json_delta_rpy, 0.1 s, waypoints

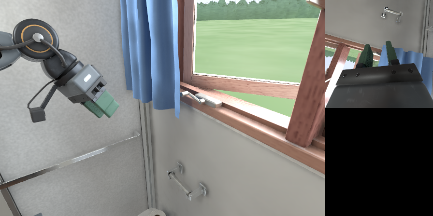R 405 7 1393, 53 -14 -83, -27 90 -33, 35. Camera 296 -420 1587, 48 77 -43, 84 -54 -3

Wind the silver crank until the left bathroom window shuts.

{"arm": {"position": {"x": 33.4, "y": -4.2, "z": -12.4}, "rotation": {"roll": -7.8, "pitch": -8.3, "yaw": 8.6}}}
